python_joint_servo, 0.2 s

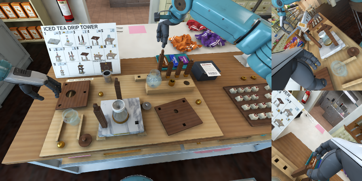R joints 95 28 -71 72 57 -76 41, 676 -182 1026, -1 0 -100, 100 2 -1, 39, tips 15 20 124, 24 74 126, 7 73 125. L joints 46 57 -24 100 95 -86 -47, 469 303 944, 0 0 -100, -27 96 0, 39, tips 15 -20 124, 24 -74 125, 6 -74 126. Torso joints 272. Base. Camera 158 -8 1321, 63 -6 -78, -10 -100 0
right.servo_j([1.649, 0.496, -1.247, 1.264, 1.002, -1.334, 0.715])
right.gripper.move(0.039)
right.move_thumb(0.015, 0.020, 0.124)
right.move_index(0.024, 0.074, 0.126)
right.move_middle(0.007, 0.073, 0.125)
left.servo_j([0.808, 0.998, -0.412, 1.754, 1.652, -1.505, -0.817])
left.gripper.move(0.039)
left.move_thumb(0.015, -0.020, 0.124)
left.move_index(0.024, -0.074, 0.125)
left.move_middle(0.006, -0.074, 0.126)
torso.move(0.272)
base.move(0.000, 0.000, 0.000)

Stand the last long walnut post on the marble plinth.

right.servo_j([1.611, 0.506, -1.246, 1.210, 0.991, -1.262, 0.657])
right.move_index(0.024, 0.074, 0.125)
left.move_thumb(0.015, -0.019, 0.124)
left.move_index(0.024, -0.073, 0.125)
left.move_middle(0.006, -0.074, 0.125)
